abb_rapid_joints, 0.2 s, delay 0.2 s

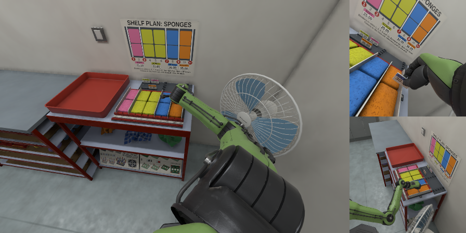R joints 11 51 92 -74 63, 518 -589 101, 17 -32 -93, 47 -80 37, 0, tips 16 40 124, 23 54 125, 7 52 125, -10 42 56. Torso joints 716. Base. Head -49 46. Camera 104 -61 617, 46 -52 -72, -75 -66 0
MoveAbsJ [11.2,51.3,92.2,-73.8,62.9], vmax, fine, tool0;
g_MoveTo 0.0;
Set_thumb [15.6,39.8,124.1];
Set_index [22.9,53.6,125.2];
Set_middle [6.6,52.4,125.1];
Set_ring [-10.0,42.1,55.9];
Set_torso [715.7];
Set_base [0.0,0.0,0.0];
Set_head [-48.7,45.7];

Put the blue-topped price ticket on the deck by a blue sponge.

MoveAbsJ [13.7,47.6,97.5,-81.4,59.4], vmax, fine, tool0;
Set_thumb [17.3,53.8,119.1];
Set_index [22.0,47.9,123.0];
Set_middle [5.8,45.1,121.5];
Set_ring [-10.0,41.7,56.6];
Set_base [-0.1,0.0,0.0];
